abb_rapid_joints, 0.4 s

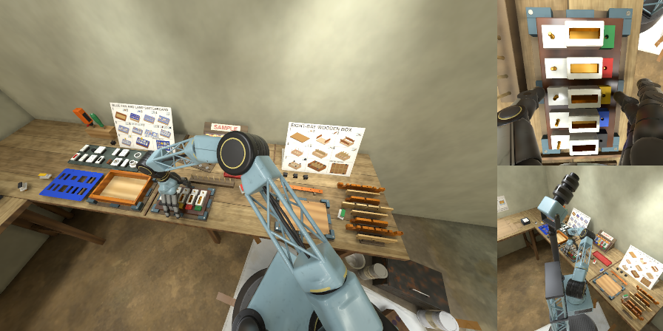R joints -63 68 44 70 -47 72 -92, 137 783 48, 6 -19 -98, -92 -40 2, 128, tips 0 -77 176, 30 106 171, 0 74 178, -30 107 170. Torso joints 539. Base. Head 35 52. Camera 1 247 864, 50 35 -79, 58 -82 0
MoveAbsJ [-63.2,67.7,44.4,69.8,-47.0,71.8,-91.8], vmax, fine, tool0;
g_MoveTo 127.7;
Set_thumb [0.0,-77.2,176.3];
Set_index [30.3,106.1,171.0];
Set_middle [0.0,73.9,178.1];
Set_ring [-30.3,107.2,170.3];
Set_torso [538.6];
Set_base [0.0,0.0,0.0];
Set_head [35.3,52.1];

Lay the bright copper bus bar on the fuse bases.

MoveAbsJ [-60.5,63.1,46.0,74.7,-46.4,68.3,-91.0], vmax, fine, tool0;
g_MoveTo 134.1;
Set_thumb [0.0,-80.6,175.9];
Set_index [30.3,121.9,159.8];
Set_middle [0.0,76.4,177.9];
Set_ring [-30.3,123.4,158.0];
Set_head [35.1,52.1];
